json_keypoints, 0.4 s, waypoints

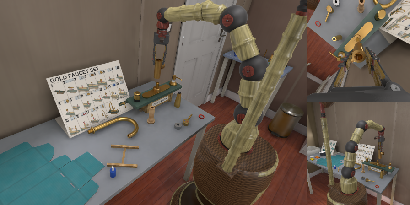R 661 7 322, 0 0 -100, 66 75 0, 43. Base. Camera -162 857 818, 57 -59 -57, -67 -74 9
{"arm": {"points": [660.6, 7.6, 441.6, 640.2, -16.8, 321.6, 681.7, 30.8, 321.5]}, "base": [0.0, 0.0, 0.000]}

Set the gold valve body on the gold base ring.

{"arm": {"points": [632.4, 23.1, 433.5, 613.7, 4.5, 313.4, 649.7, 43.3, 313.5]}, "base": [0.1, -0.2, 0.000]}
